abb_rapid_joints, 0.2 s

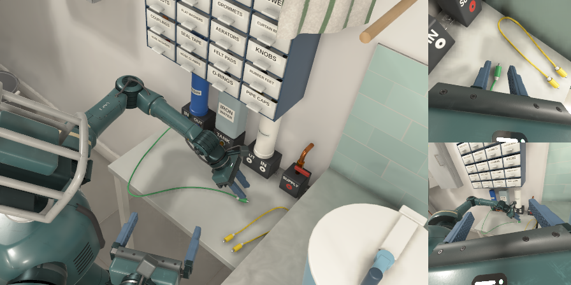R joints 66 35 6 129 -76 81 15, 313 -132 454, 32 94 -7, 95 -32 4, 110. L joints 83 63 -91 107 -113 49 28, 557 251 57, 59 -24 -77, -40 -92 -1, 34. Torso joints 252. Base. Camera 316 -580 1149, 11 68 -72, 99 -9 7
T_ROB_R: MoveAbsJ [65.9,34.8,5.8,129.1,-76.5,81.4,14.5], vmax, fine, tool0;
T_ROB_R: g_MoveTo 110.0;
T_ROB_L: MoveAbsJ [83.3,62.9,-90.8,107.0,-113.2,48.6,28.4], vmax, fine, tool0;
T_ROB_L: g_MoveTo 34.3;
Set_torso [251.8];
Set_base [0.0,0.0,0.0];

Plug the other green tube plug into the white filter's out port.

T_ROB_L: MoveAbsJ [83.0,63.0,-90.9,107.1,-113.6,48.3,28.6], vmax, fine, tool0;
Set_base [0.1,0.1,0.0];
